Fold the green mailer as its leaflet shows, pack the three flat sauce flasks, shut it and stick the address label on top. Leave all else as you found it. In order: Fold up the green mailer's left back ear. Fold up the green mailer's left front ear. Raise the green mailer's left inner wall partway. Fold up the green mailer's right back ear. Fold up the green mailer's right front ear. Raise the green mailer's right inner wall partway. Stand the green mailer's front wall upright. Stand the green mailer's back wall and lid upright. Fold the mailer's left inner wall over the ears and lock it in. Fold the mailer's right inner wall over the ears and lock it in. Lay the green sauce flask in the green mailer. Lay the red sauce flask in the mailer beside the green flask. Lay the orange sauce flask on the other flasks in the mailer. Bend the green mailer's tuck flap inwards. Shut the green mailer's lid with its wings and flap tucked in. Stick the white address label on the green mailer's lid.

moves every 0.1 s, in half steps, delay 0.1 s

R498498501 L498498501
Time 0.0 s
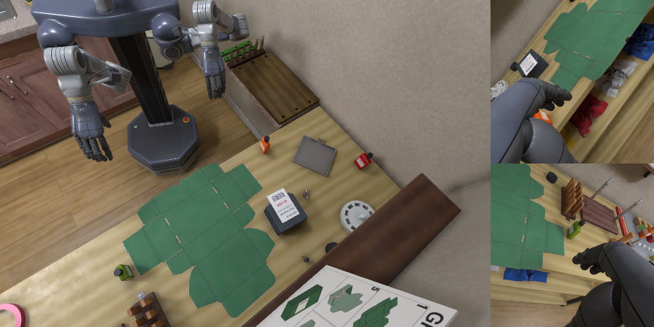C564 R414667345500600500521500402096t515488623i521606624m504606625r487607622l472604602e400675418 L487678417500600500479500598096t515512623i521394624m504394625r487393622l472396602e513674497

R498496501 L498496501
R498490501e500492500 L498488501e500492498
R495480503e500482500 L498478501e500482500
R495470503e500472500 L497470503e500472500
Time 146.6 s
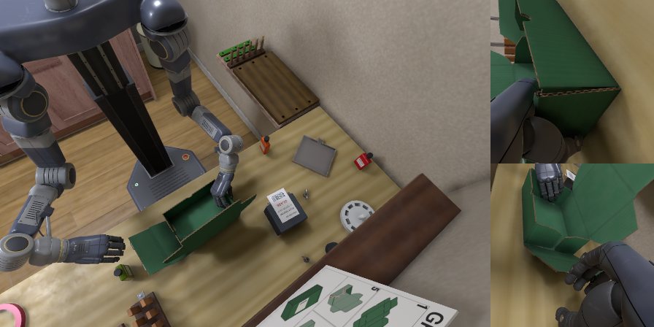C564 R418708271517598503598482513030t515524624i521569625m504569626r487570622l472571610e365697328 L508730317543578456576495565005t513462623i521442625m504441625r488441621l471443610e462701412

R503526503
R501508502500500500500
hold
hold
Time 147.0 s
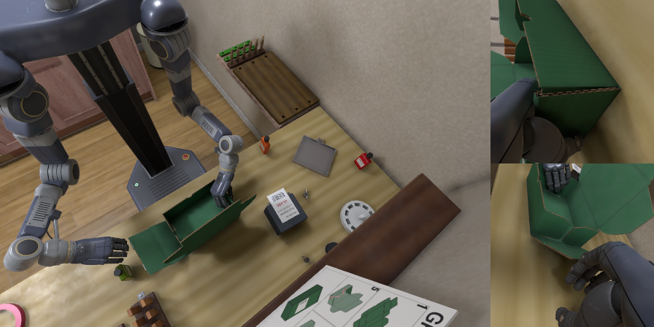C564 R418713272517598503598483513030t515524624i521569625m504569626r487570622l472571610e366697330 L508730317543578455576495565005t513462623i521442625m504441625r488441621l471442610e462701412

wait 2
R501498502
R501496504
R501496504
hold
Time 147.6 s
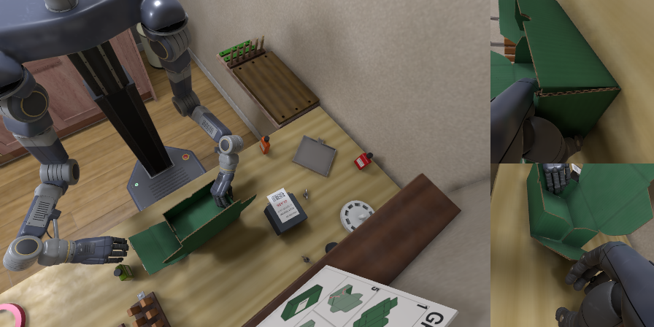C564 R418713272517598503598483513030t515524624i521569625m504569626r487570622l472571610e366697330 L508730317543578455576495565005t513462623i521442625m504441625r488441621l471442610e462701412

hold
R519488513498492500500
R542476523496482499500
R559464519489470493500
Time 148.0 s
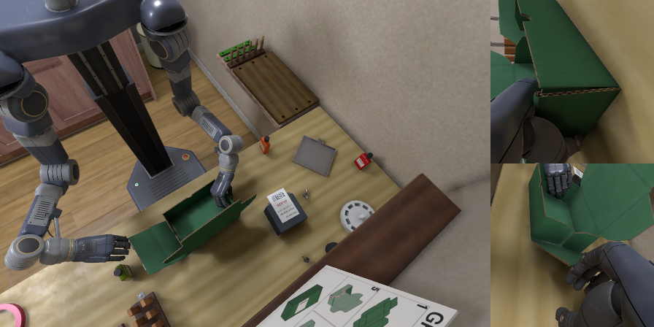C564 R422710274517598502596482520030t515524624i521569625m504569626r487570622l472571610e366697328 L508730317544578456576495565006t513462623i521442625m504441625r488441621l471443610e462701412

R569460511482462489500e500482451
R575462504476458488500m500501499
R578468502474460488500
R582476510476466488500
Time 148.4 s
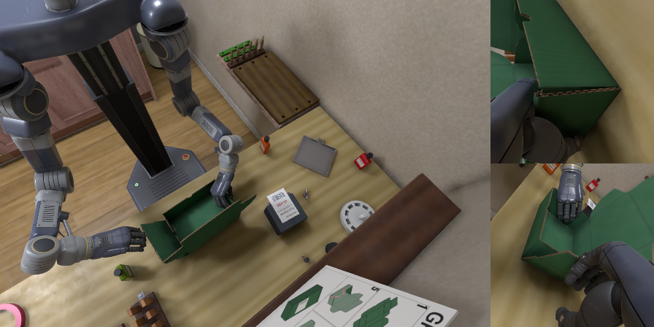C564 R438702275526596493584481550030t515524624i521569625m504569625r487570622l472571610e368693317 L508730317543578456576495565005t513462623i521442625m504441625r488441621l471443610e462701412

R580484518480472489500
R572490526488480491500
R560498531498488491500
R552508531505494489500m499501501
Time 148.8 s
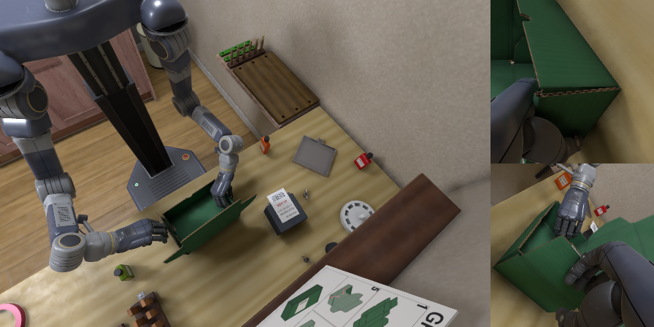C564 R454700279534593489574481565030t515524624i521569625m504569625r487570622l472571610e373691313 L508730317543578455576495565005t513462623i521442625m504441625r488441621l471443610e462701412

R545518527509496488500
R538532522510496492500m499501501
R531540516509498498500 Lt503488496l500501500
R524546512503502511500
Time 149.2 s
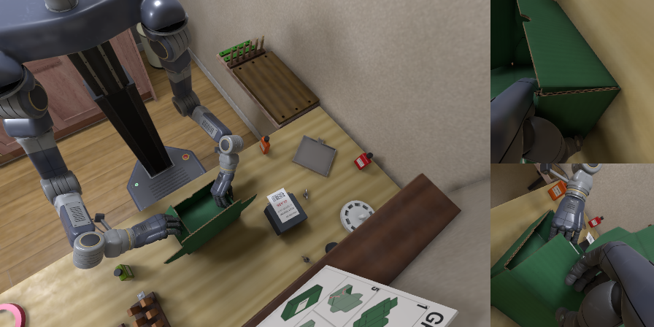C564 R462706284540592497570472565029t515524624i521567624m503570626r487570622l472571610e375692315 L509730317544578456576495565005t513462623i521442625m504441625r488441621l471443610e462701412

R518552509496506526500m501500500
R516552504491508535500i501502501
R513550499491508539500
R511546498488508540500
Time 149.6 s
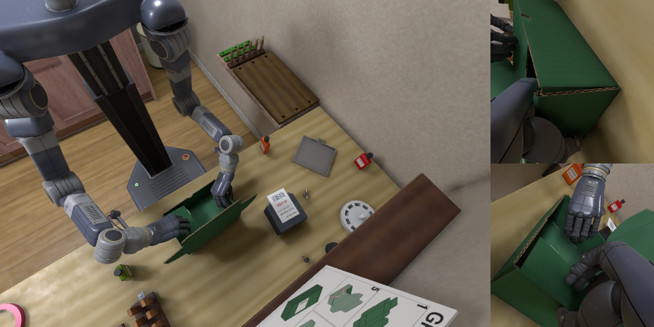C564 R465717285517598492578491562031t515524624i521570625m504570626r487570622l472571610e379690312 L509730317544578456576495565005t512462623i521442625m504441625r488441621l471443610e462701412

R511544498486506540500
R509542498488504534500m500499500
R507540498489504526500i500500501e519484480
R504530499493502519500t501500501
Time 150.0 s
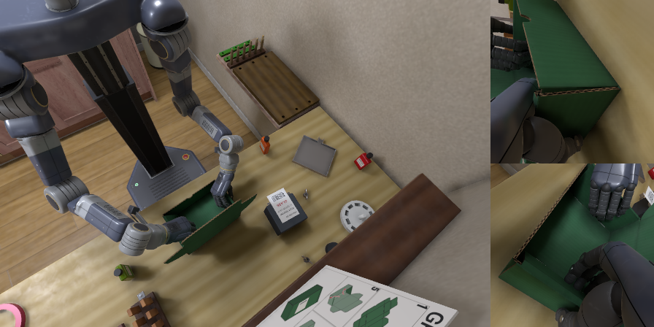C564 R466725284492598483579516559031t514524624i521570626m504569625r487570622l472571610e385686306 L509730317544578456576495565005t512462623i521442625m504441625r488441621l471443610e462701412

R502520499495502513500t501501500
R500512500t501501500i500499500
hold
Ri500500499
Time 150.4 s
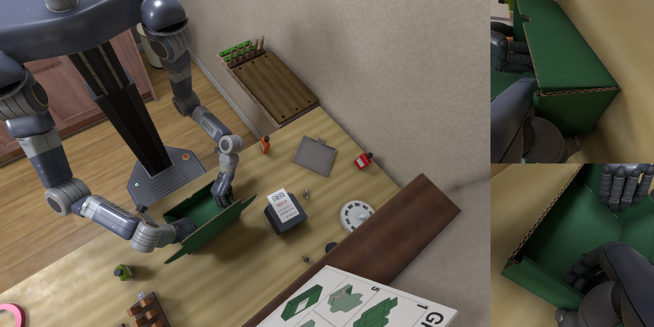C564 R466728284486597481578522558030t515524625i521569626m504569625r487570622l472571610e386685305 L509730317544578456576495565005t512462623i521442625m504441625r488441621l471443610e462701412

Rm499500500
Rt501508498i499494498m500498499r500495500l500496500
Rt502525492i499484496m500494498r500492500l500493500
R498500500t504539483i499477492m501489496
R497498497t505543480i499475492m500488496r501493498
Rr501492497
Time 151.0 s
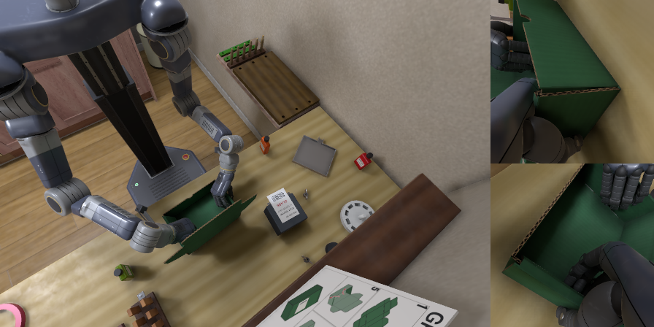C564 R466728283486597481578522558019t515530623i521564624m504565624r487564622l472565610e386685305 L509730317544578456576494565005t512462623i521442625m504441625r488441621l471443610e462701412

Rt505535483i499479492m500491497r501492497l500498500
R504498507t504531484i500480491m501493498r500497499l500496500 Li500503499m500501499l501500499
R503498505t505532483i500479491m501493498l500495500
R501496502t505533482i500479491m500492498l500496500
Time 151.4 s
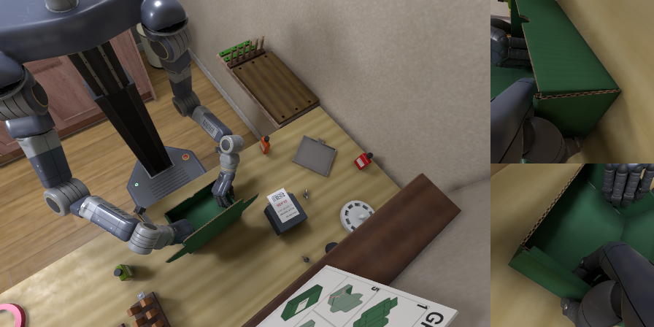C564 R465728283486597481578523558004t516539622i522558624m504559623r488559620l472562610e386685305 L510730317544578456576494565006t512463624i521443624m504442624r488442621l472443609e462701412

Rm500492497r500497499l501497499 Lm500501500
R500498502i497478490
R500498502m501491496 Lt504486495
R498498500
